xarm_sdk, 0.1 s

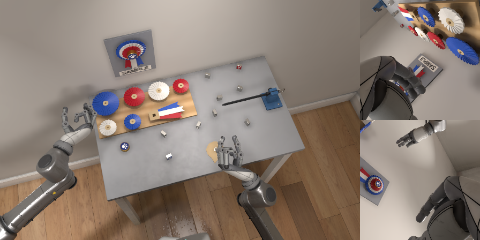R 517 -129 191, 90 15 42, -28 92 26, 14, tips 15 29 134, 17 72 135, 7 47 81, -11 44 71. L 581 417 202, 93 37 1, -37 90 25, 53, tips 13 -16 134, 25 -85 136, 7 -86 135, -11 -44 71. Base. Camera 55 -11 1328, 42 5 -91, 9 -100 -1
right.set_servo_cartesian([517.0, -128.6, 191.4, 32.1, 60.5, 45.3])
right.set_gripper_position(115)
right.move_thumb(15.0, 29.1, 134.0)
right.move_index(16.6, 71.6, 135.3)
right.move_middle(6.8, 47.1, 80.8)
right.move_ring(-11.1, 43.7, 71.4)
left.set_servo_cartesian([581.2, 417.1, 202.0, 88.0, 75.6, 110.0])
left.set_gripper_position(435)
left.move_thumb(13.0, -16.3, 133.9)
left.move_index(25.5, -85.1, 135.8)
left.move_middle(6.5, -85.8, 135.1)
left.move_ring(-10.9, -43.7, 71.1)
base.move(0.0, 0.0, 0.0)

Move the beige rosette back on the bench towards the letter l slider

right.set_servo_cartesian([528.7, -121.8, 180.2, 62.5, 61.8, 74.6])
right.set_gripper_position(117)
right.move_thumb(14.6, 29.3, 134.0)
right.move_index(15.9, 72.5, 135.6)
right.move_middle(6.7, 46.2, 80.3)
left.set_servo_cartesian([588.0, 402.5, 196.7, 150.7, 75.5, 176.2])
left.set_gripper_position(439)
left.move_thumb(12.8, -16.1, 133.9)
left.move_index(25.7, -85.0, 135.4)
left.move_middle(7.4, -85.8, 135.2)
left.move_ring(-10.9, -43.7, 71.8)
base.move(-0.1, 0.1, 0.0)
